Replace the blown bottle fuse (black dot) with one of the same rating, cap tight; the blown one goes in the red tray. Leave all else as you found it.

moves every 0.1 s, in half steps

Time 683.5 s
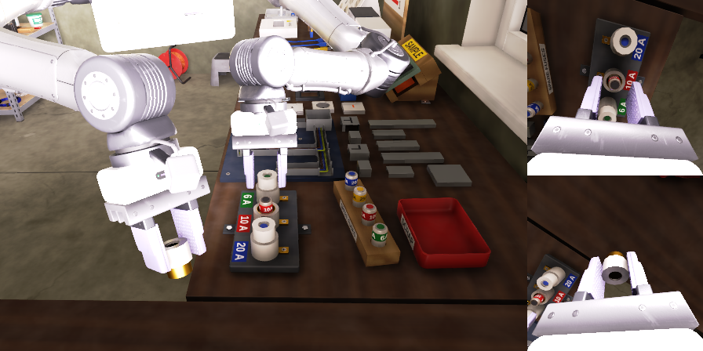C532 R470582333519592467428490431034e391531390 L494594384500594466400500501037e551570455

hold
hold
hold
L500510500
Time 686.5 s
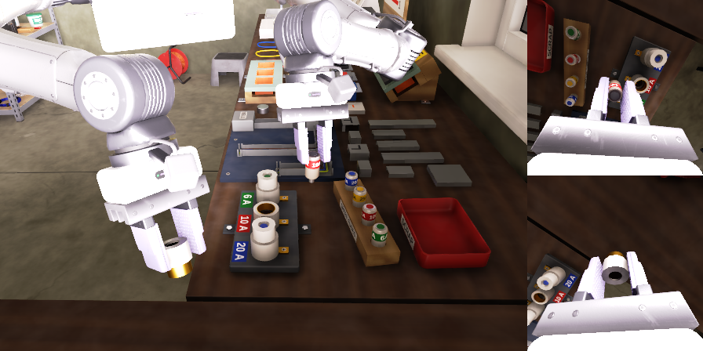C532 R470582333520592466428490431034e390531390 L515582383504594467401500487021e559563459

L613504495500476500500
L615502494500478500500
L615504494500478500500
L613504495499478498500
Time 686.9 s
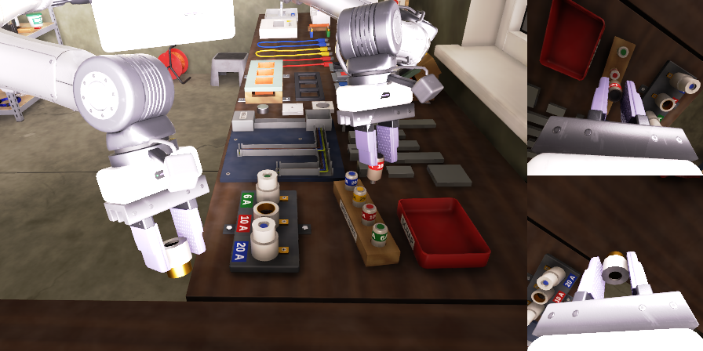C532 R470582333520592466428490431034e390531390 L539582382509594468404500471021e567560467

L611508494499478498500
L605516495499480498500
L580534497499484498500
L554550498497488499500
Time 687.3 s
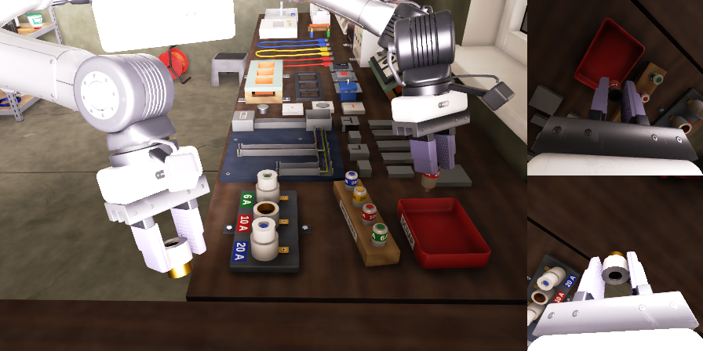C532 R470582333520592466428490431034e390531390 L558587381514594469409500459021e571559472

R500500500 L526554497
L509544500500498500500
L500524500
hold
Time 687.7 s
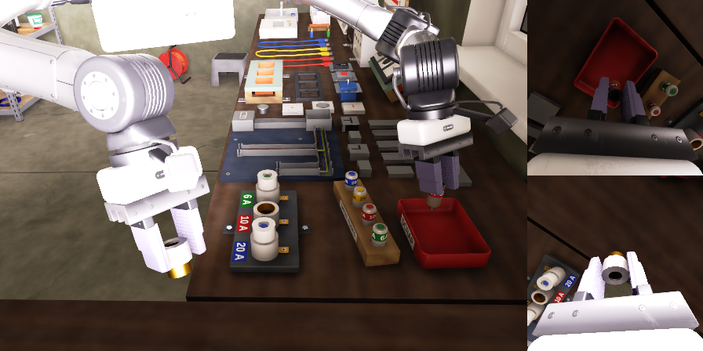C532 R470582333520592466428490431034e390531390 L560595381515594469410500457021e570562474

L500500500
L500500500
L500504500
L500518500
L500536500
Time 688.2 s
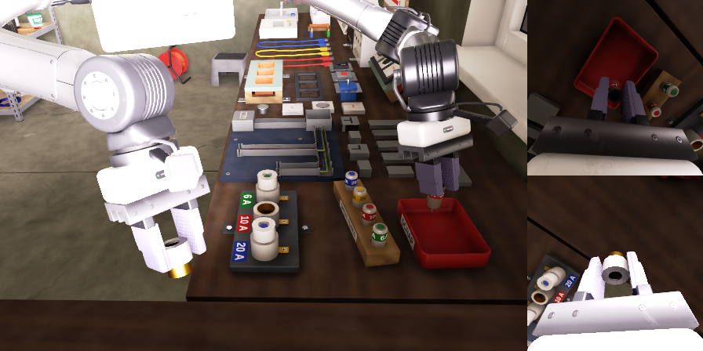C532 R470582333520592466428490431034e390531390 L560596381515594469410500457021e570563474

L500542500
L500536500
L500526500
L500518500
